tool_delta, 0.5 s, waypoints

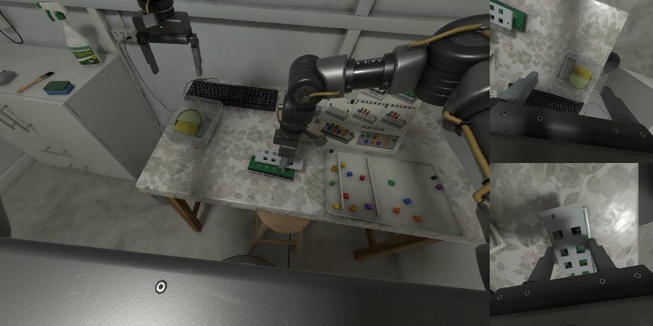R 133 521 373, 1 100 0, -25 0 -97, 57. L -181 276 487, 0 100 0, -100 0 10, 110. Base. Camera 601, 0 83 56, 100 0 0

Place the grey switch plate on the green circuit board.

R475498514500499501490 L500500499 B500500500
